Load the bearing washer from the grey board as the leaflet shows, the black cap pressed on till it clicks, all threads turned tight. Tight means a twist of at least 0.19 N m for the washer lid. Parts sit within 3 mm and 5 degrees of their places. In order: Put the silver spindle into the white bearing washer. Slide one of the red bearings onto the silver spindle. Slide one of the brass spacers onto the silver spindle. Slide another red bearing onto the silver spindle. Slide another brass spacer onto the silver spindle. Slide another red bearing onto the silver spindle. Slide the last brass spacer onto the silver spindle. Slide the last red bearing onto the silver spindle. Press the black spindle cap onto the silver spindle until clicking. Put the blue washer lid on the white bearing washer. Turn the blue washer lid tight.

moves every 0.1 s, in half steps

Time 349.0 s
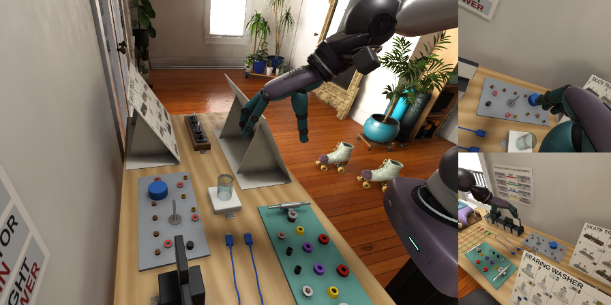C535 R533559354500600500401500511096t515488623i521606624m504606625r487607622l472604602e644481346

R502500501
R502496501
R502484501e500486500
R501468502e500468500
R501450502e500452500
R501438502e502446499
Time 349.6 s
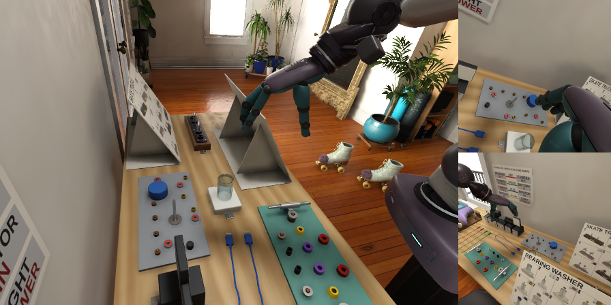C535 R533555354500600500401500511096t515488623i521606624m504606625r487607622l472604602e645477346

R502436501e502446499
R502438501e502446499
R502444501e502446499
R500446500e500446500
R500446500e500446500
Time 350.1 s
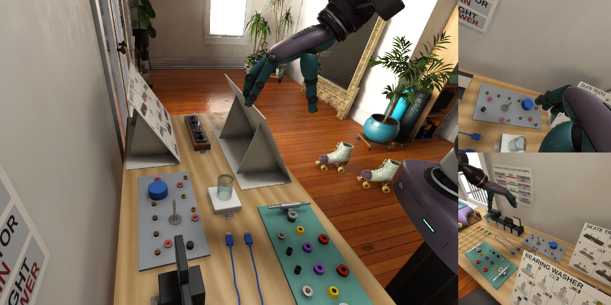C535 R533543354500600500401500511096t515488623i521606624m504606625r487607622l472604602e645465346

R502446499e500446500
R502444501e500446500
R502446501e500446500
R502450501e498446501
R501462502e496448501
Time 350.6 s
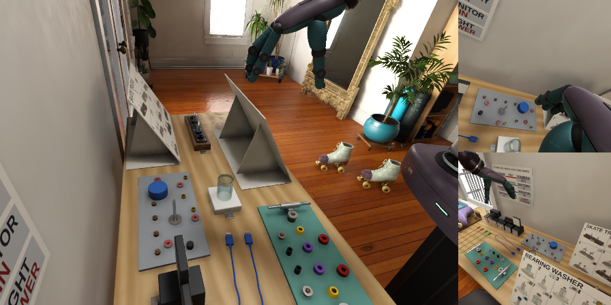C535 R533531354500600500401500511096t515488623i521606624m504606625r487607622l472604602e645454346

hold
hold
R502498501
hold
R502496501
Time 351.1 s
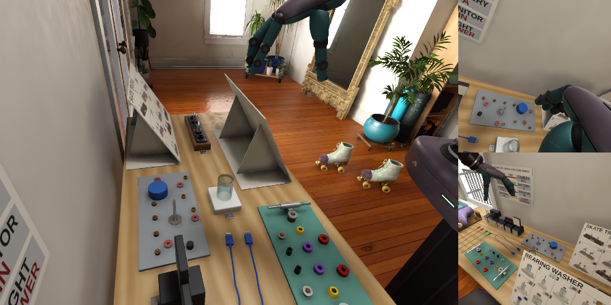C535 R533528354500600500401500511096t515488623i521606624m504606625r487607622l472604602e644450346

hold
hold
B504500503
B515500512
B531500524
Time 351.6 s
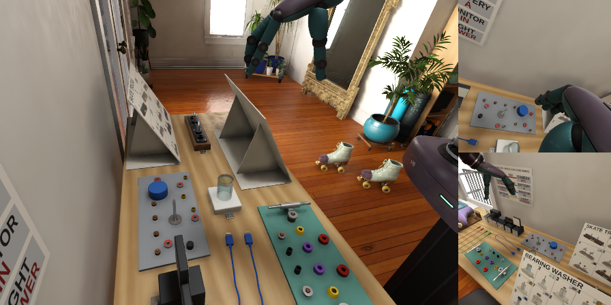C535 R530528352500600500400500509096t515488623i521606624m504606625r487607622l472604602e642450346

B545500534
B551500539
B548500537
B536501528
B519501515
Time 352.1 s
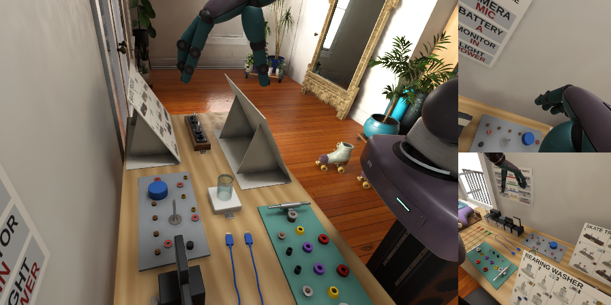C535 R505529339501600500400501497096t515488623i521606624m504606625r487607622l472604602e619450347

hold
hold
hold
hold
hold
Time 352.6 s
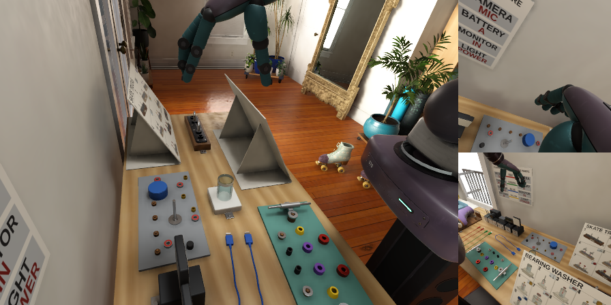C535 R507528338500600500400500496096t515488623i521606624m504606625r487607622l472604602e618450346

hold
hold
hold
Rm500497500
Ri498500500m500480498r500487501l500497502
Ri496500500m501453483r500460494l502476507
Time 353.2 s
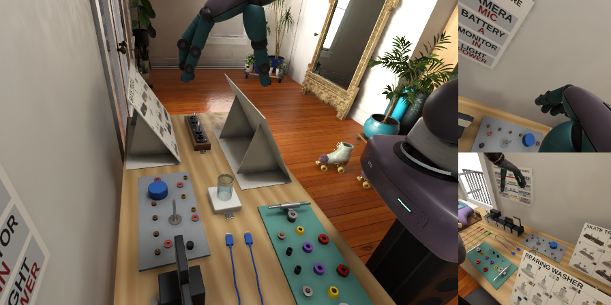C535 R506528338500600500400500496096t515488623i521606624m504601625r487604622l472604602e618450346

Ri495500500m502444459r502439468l506444494
Rm502459454r503448451l507438465
Ri498500500m501483466r502474452l505460454
Rr501495473l502489463
Rr500500490l500501487
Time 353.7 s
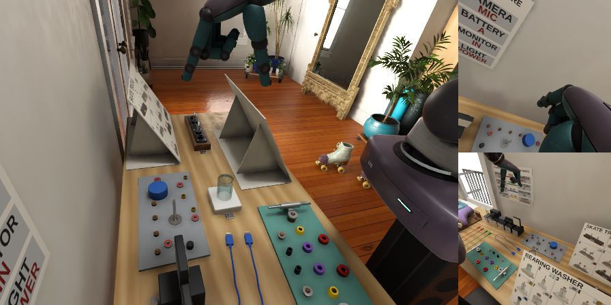C535 R506528338500600500400500497071t515488623i516605624m506543576r490540569l479537565e618450346

R500500502t500502501i499498501r500500497l500502494
R488508514t500512501i499489501
R472522529i500488501
R456550543t500513501i500488499
R447578550i500489490
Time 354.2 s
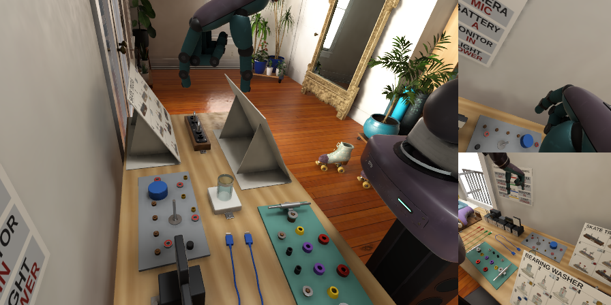C535 R501533343500600500400500496050t515502625i515591625m506543575r490540566l478539559e613450346

R447602552500500502500t500503498i501486483
R451614550t500506493i501489484
R456620545t500510486i501490491
R460622542t500511484i501490498
R462624540499500504500t500510487i501489500
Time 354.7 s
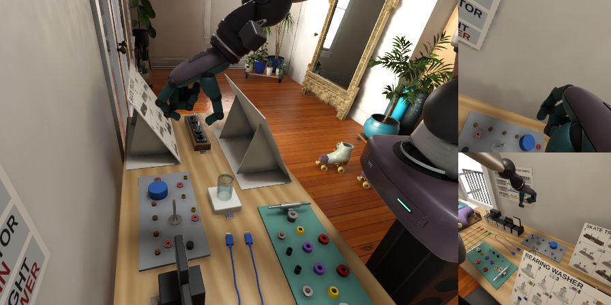C535 R491558352500600500400500496027t516515610i517571608m506543575r490540566l478539559e590452347

R464624540t501510494i501495500
R464624540t501510498i500496500
R464622540t501505499i500499499
R463620538t500504498i501492497m501500498r500500499l501500499
R463614536t500501500i500499500m500501500r500501500l501500500
